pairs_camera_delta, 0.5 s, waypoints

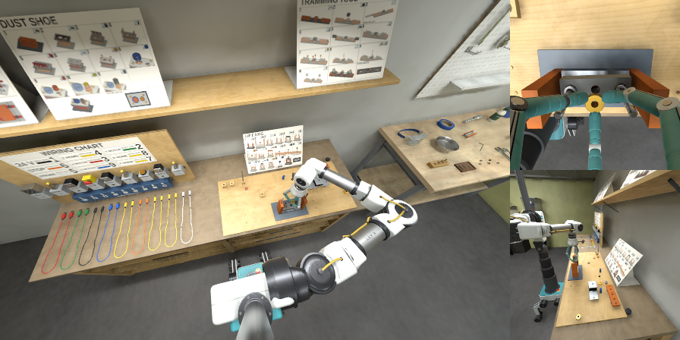R 223 187 1002, 0 54 84, 95 26 -17, 18, tips 0 -16 199, 14 8 199, -13 8 199. Base. Camera 1084, -1 -54 -84

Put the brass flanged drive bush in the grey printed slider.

position x=+1 y=+17 z=+25 rotation rx=+0.1 ry=-1.0 rz=+0.6 grip=-15 thumb thumb_x=+0 thumb_y=+9 thumb_z=-2 index index_x=-10 index_y=-7 index_z=-3 middle middle_x=+9 middle_y=-7 middle_z=-3 | base forward=+0 left=+0 turn_left=+0.0
